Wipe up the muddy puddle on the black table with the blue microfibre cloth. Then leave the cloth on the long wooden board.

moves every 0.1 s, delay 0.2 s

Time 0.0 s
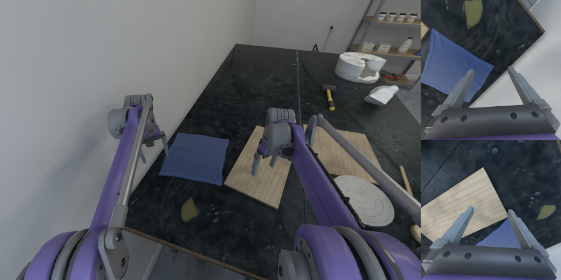C544 R551647355500600500411500455080e534558256 L445642367500600500411500455080e453580264

hold
R496501504
R489502509
R479505517
R470507525
R464508530
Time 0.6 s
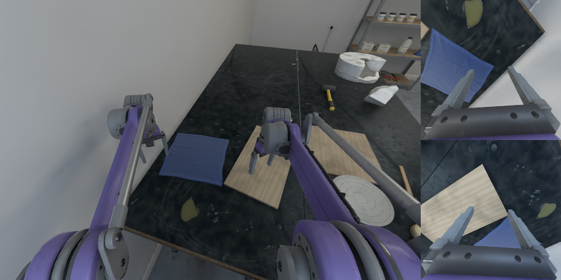C544 R548647358500600500411500455080e534558258 L445642367500600500411500455080e453580264

R462508531
R461508532
R461508532
R461509532
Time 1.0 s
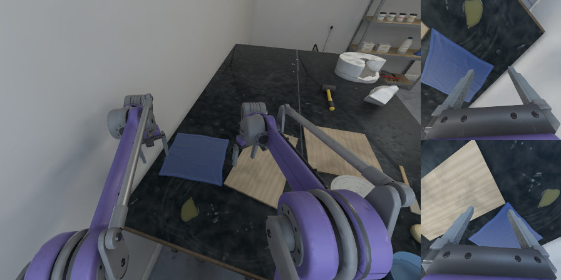C544 R535650369500600500411500455080e534560269 L445642367500600500411500455080e453579264

R461510532
R461511532
R462511531
R462512531
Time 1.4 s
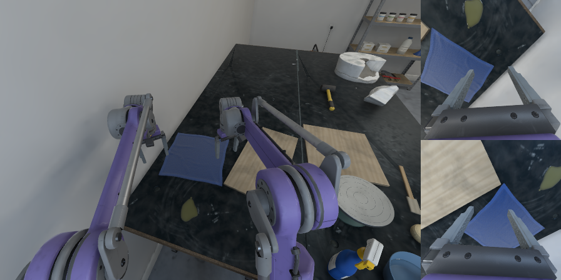C544 R516655385500600500411500455080e531566283 L445642367500600500411500455080e453579264

R462514531
R464515530
R465517529
R467518527
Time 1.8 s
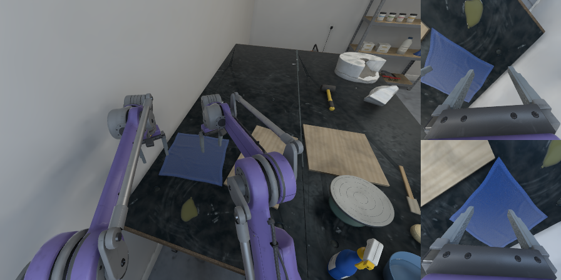C544 R499661398500600500411500455080e525576298 L445642367500600500411500455080e453579264

R469520525
R476519520
R483516514
R491510508
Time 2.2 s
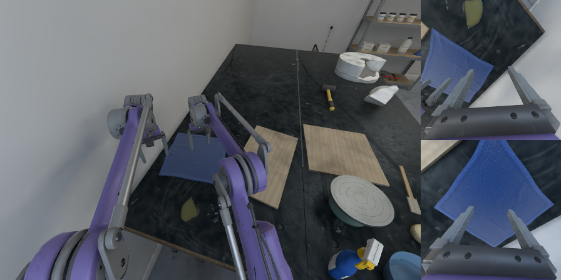C544 R485669410500600500411500455080e518590311 L445642367500600500411500455080e453579264

hold
R499500500
hold
R500500500
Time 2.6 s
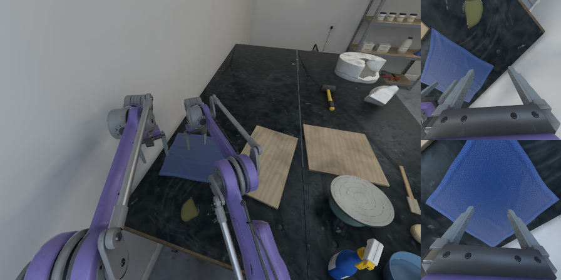C544 R482672413500600500411500455080e515597315 L445642367500600500411500455080e453580264

R501505500
R501514500
R500524500
R500531500
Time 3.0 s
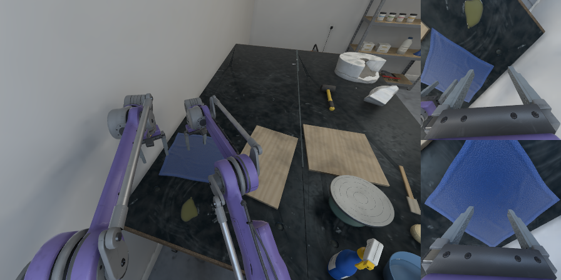C544 R482674413500600500411500455080e515597315 L445642367500600500411500455080e453580264

R500533500
R500530500
R500523500
R500517500
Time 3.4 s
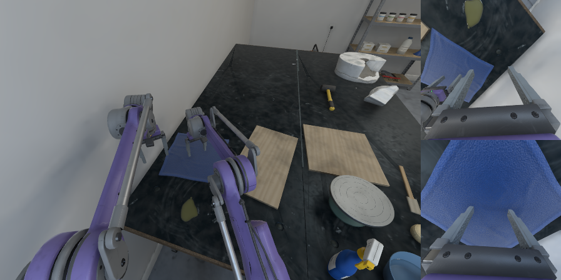C544 R482687413500600500411500455080e515600316 L445642367500600500411500455080e453580264

R500510500
hold
hold
R500505500500500500460
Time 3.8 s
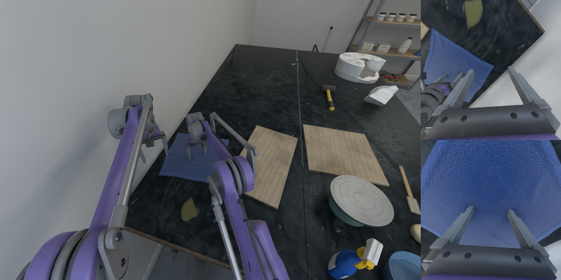C544 R482692413500600500411500455080e514602318 L445642368500600500411500455080e453580264

R500504500500500500490
R500503500499500500490
R500503501499500500490
R500503501500500500490
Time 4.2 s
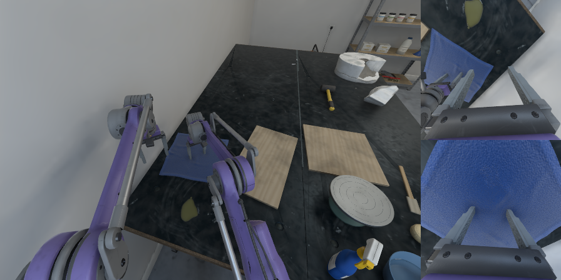C544 R482692413500600500411500455070e514602318 L445642367500600500411500455080e453579264

R500503501500500500490
R499503500500500500490
R500503500500500500490
R500503501500500500490
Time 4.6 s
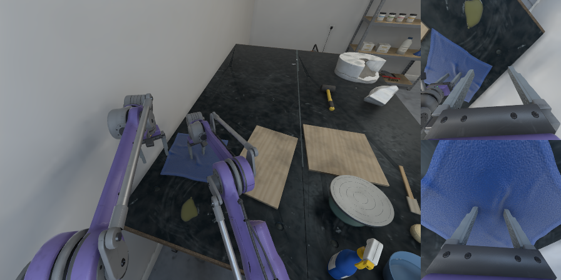C544 R482692413500600500411500455054e514603318 L445642367500600500411500455080e453580264

R500503501500500500490
R500503501500500500490
R500503500500500500490
R500503500500500500490
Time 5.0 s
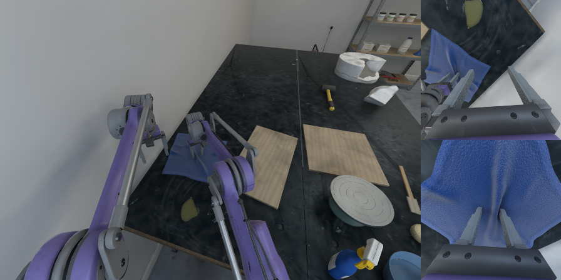C544 R482692413500600500411500455034e514602318 L445642367500600500411500455080e453580264

R500503501500500500490
R500503501500500500490
R500503501500500500490
R500503500500500500494
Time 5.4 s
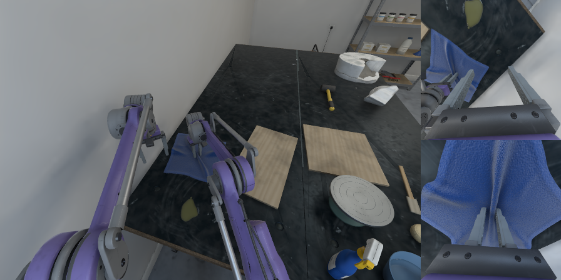C544 R482692413500600500411500455015e514602318 L445642367500600500411500455080e453580264

R500503500500500500494
hold
hold
R500492500
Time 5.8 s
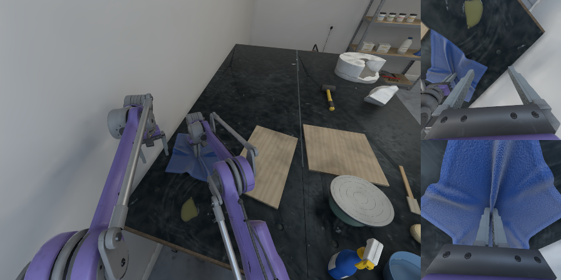C544 R482692413500600500411500455006e514602318 L445642367500600500411500455080e453580264

R500480500499500500490
R500467499
R500458496500500500500
R501454493
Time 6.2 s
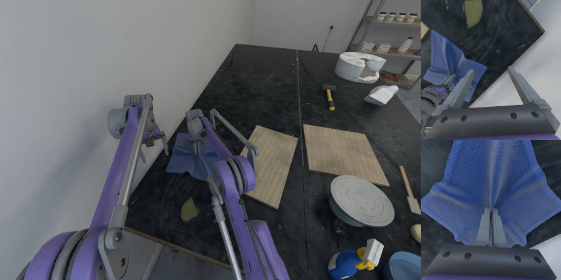C544 R482686413500600500411500455005e514601317 L445642367500600500411500455080e453580264

R501453491
R502452490
R502451487
R503454479
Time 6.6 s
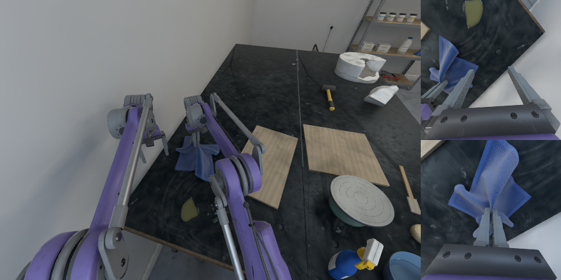C544 R482666410500600500411500455005e516594312 L445642367500600500411500455080e453580264

R504459470
R506467460
R507475453
R507484450
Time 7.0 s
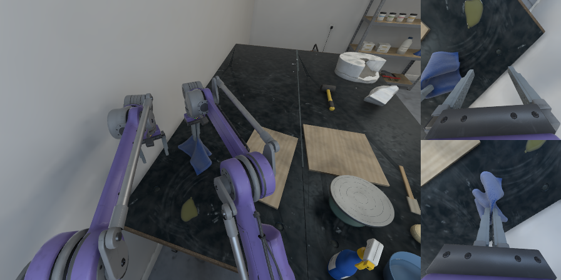C544 R484647399500600500411500455005e518582303 L445642367500600500411500455080e453580264

R507491452
R506496462
R504499474
R502500487
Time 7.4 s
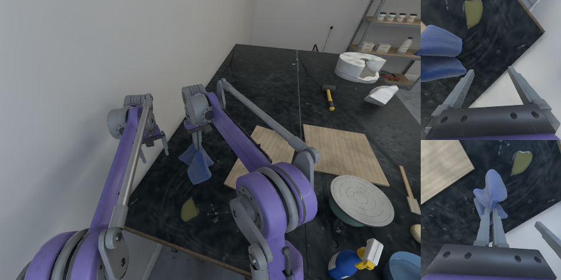C544 R486641381500600501411500455005e524567284 L445642367500600500411500455080e453580264

hold
hold
hold
R500500500
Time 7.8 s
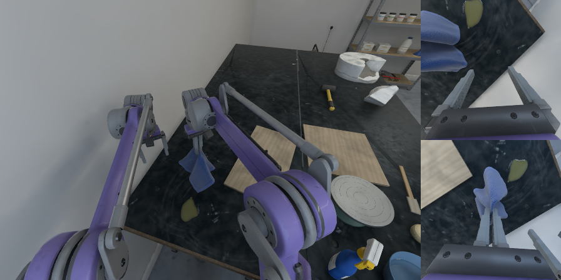C544 R488641373500600500411500455005e526564277 L445642367500600500411500455080e453580264

hold
hold
hold
hold
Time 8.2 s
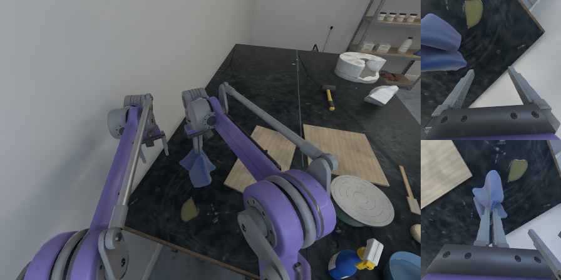C544 R487641373500600500411500455005e526564278 L445642367500600500411500455080e453580264

R497500490
R494500479
R490500465
R488500455
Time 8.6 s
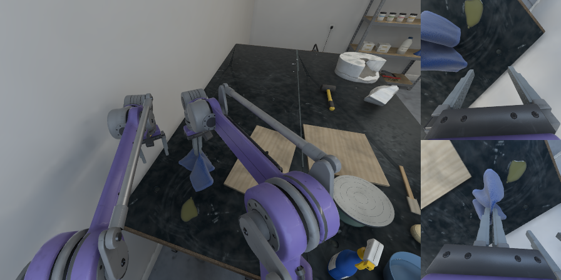C544 R487641370500600500411500455005e526564276 L445642367500600500411500455080e453580264

R487504450
R486510450
R487519453
R489528459
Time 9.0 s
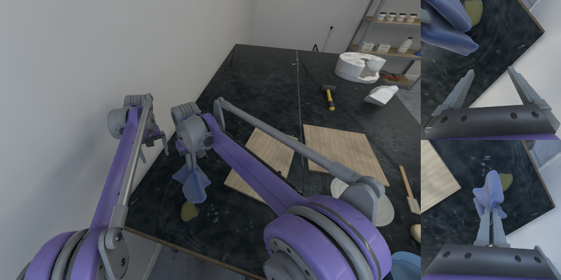C544 R481642352500600500411500455005e530559264 L445642367500600500411500455080e453580264

R492539472
R495547484
R498550494
R499550498
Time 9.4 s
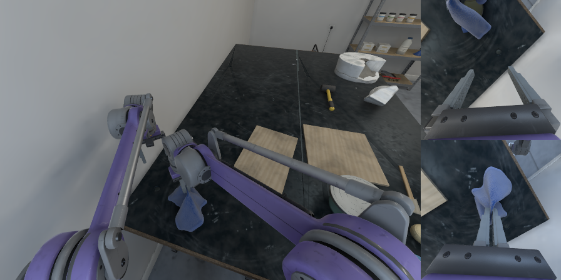C544 R477656337500600500411500455005e534558257 L445642367500600500411500455080e453580264

R500549500
R500546500
R499538501
R496529502
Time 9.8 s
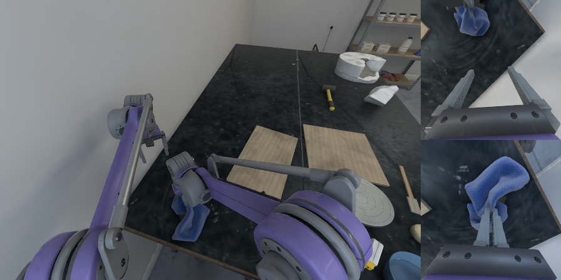C544 R477678335500600500411500455005e528560266 L445642367500600500411500455080e453579264

R489519500
R484512495
R490508482
R501507471
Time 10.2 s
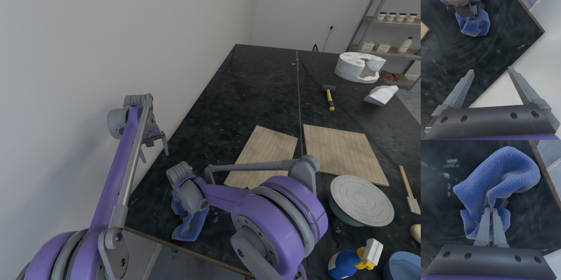C544 R475688336501600500411501455005e521563274 L445642367500600500411500455080e453580264

R518506472
R531506482
R534507502
R529506521
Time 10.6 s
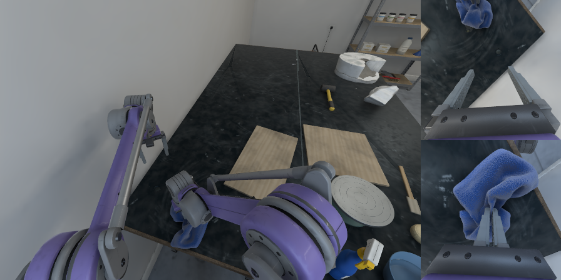C544 R476689327500600502411500455005e525561269 L445642367500600500411500455080e453580264

R517506535
R503507541
R488506539
R476507534
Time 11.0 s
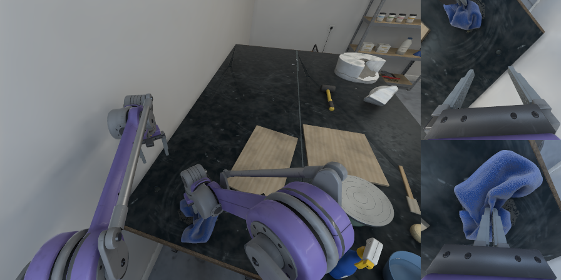C544 R486688333499600499411499455005e526561271 L445642368500600500411500455080e453580264

R466507522
R461506508
R464507490
R471507475
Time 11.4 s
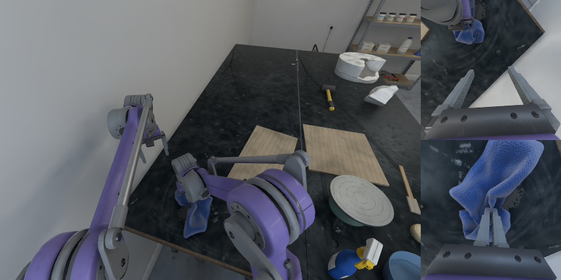C544 R476688346502600500411501455005e520566279 L445642367500600500411500455080e453579264

R485506464
R499506460
R514506462
R526506469
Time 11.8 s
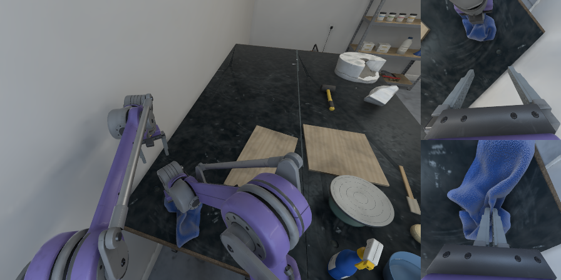C544 R467689337501600502411502455005e518565276 L445642367500600500411500455080e453580264

R535506482
R539506497
R535506515
R526506529
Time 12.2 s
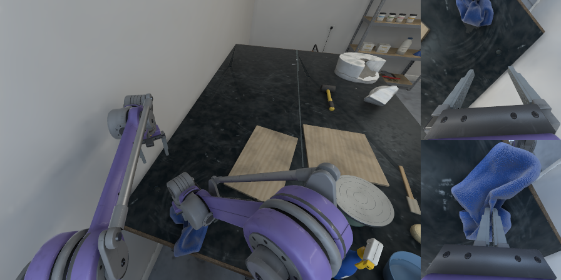C544 R476688326499600501411500454005e525561268 L445642367500600500411500455080e453580264

R511507538
R496507540
R481506536
R471507528
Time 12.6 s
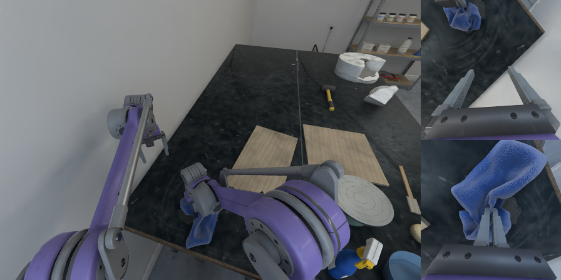C544 R486688337500600499411499455005e525562272 L445642368500600500411500455080e453580264

R464507512
R464506495
R474506477
R488506466
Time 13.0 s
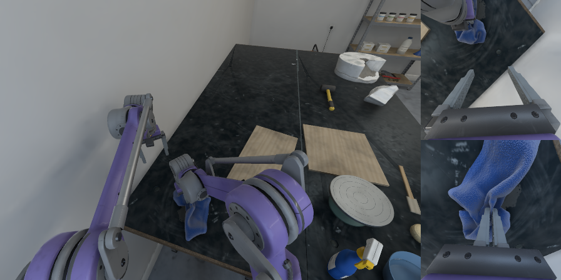C544 R474688344502600500411502455005e519566279 L445642367500600500411500455080e453579264

R506506465 L500500500
R521506472
R525506486
R523507499
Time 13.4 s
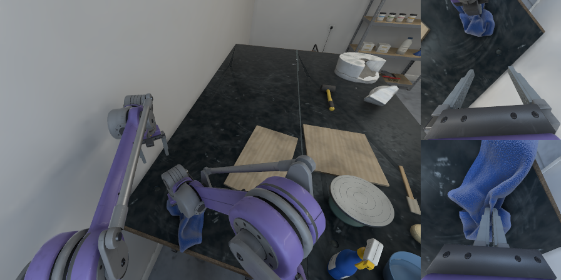C544 R472689332500600502411501455005e521564273 L445642367500600500411500455080e453580264

R515506504
R508506503
hold
hold
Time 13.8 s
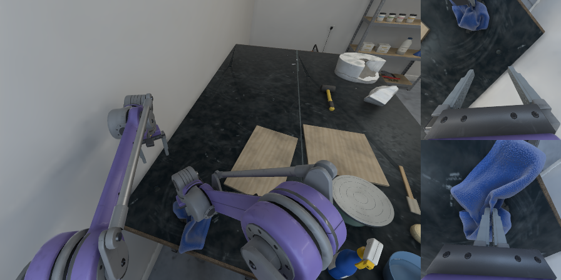C544 R479688331499600500411499455005e525562271 L445642368500600500411500455080e453580264

R504497502
R504486502
R504474503500501499500
R504463504500502500500
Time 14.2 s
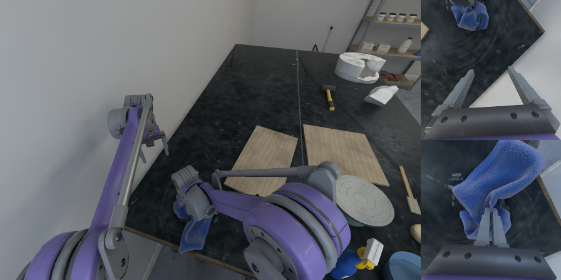C544 R480687331500600500411500455005e525561269 L445642367500600500411500455080e453580264

R507458505500503500500
R510457507500505500500
R511456509500506500500
R512456510500505500500
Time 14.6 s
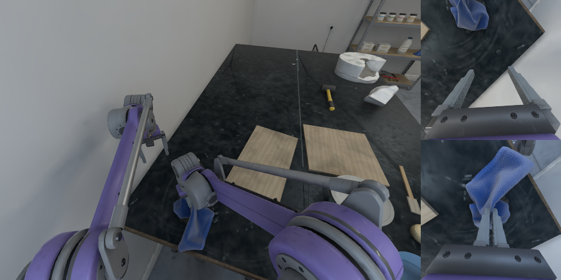C544 R482671333500600500409500458005e531559261 L445642367500600500411500455080e453580264

R517458513501506500500
R523461518501506500500
R529468523500506500500
R533475527500507500500
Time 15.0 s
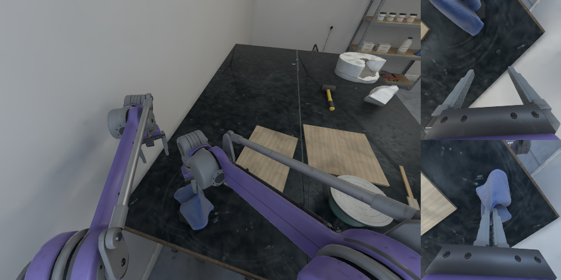C544 R488652338500600500406500466005e537557253 L445642367500600500411500455080e453580264

R537483530500507500500
R539488531500506499500
R540493532500506499500
R540497533501506499500
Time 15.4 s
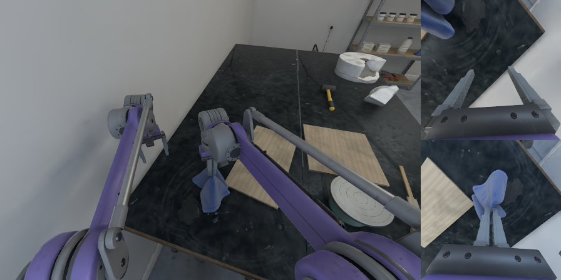C544 R501643348499600500404499473005e536557253 L445642367500600500411500455080e453580264

R541499533501505500500
R541500533500505500500
R541500533500506499500
R541500533500505499500
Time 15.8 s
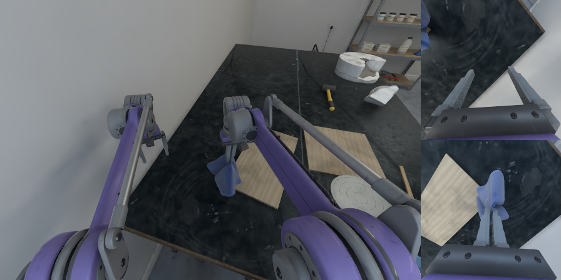C544 R519641362499600500402499481005e534558261 L445642367500600500411500455080e453579264

R539500532501505500500
R536501529501505500500
R528500522500504499500
R518500515
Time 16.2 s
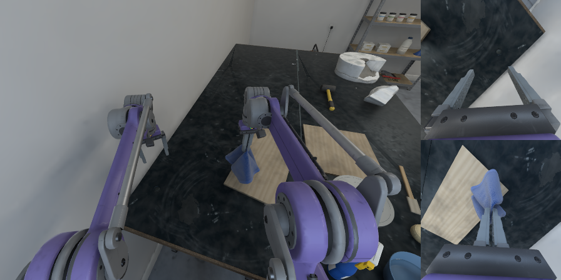C544 R538641378499600500401499489005e535562273 L445642367500600500411500455080e453579264

R509500507
R503500502501501500500
hold
R499500499500501500500
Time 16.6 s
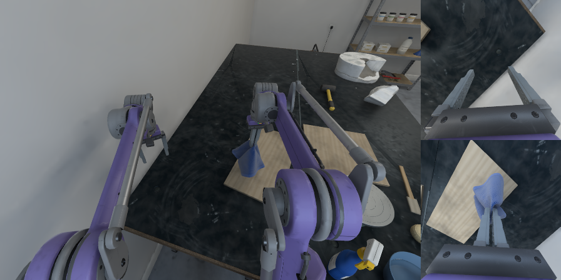C544 R545641383500600500400500492005e536564280 L445642367500600500411500455080e453580264

hold
R500500500
hold
hold
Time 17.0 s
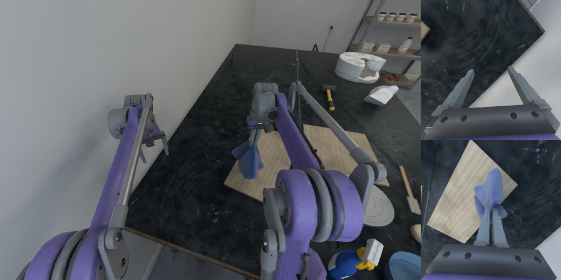C544 R545641383500600500400500492005e536564280 L445642367500600500411500455080e453580264

hold
hold
hold
hold
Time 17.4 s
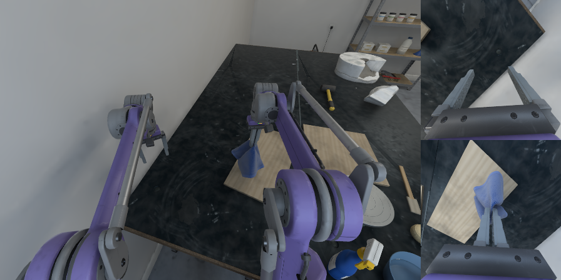C544 R545641383500600500400500492005e536564280 L445642367500600500411500455080e453580264

hold
hold
hold
hold
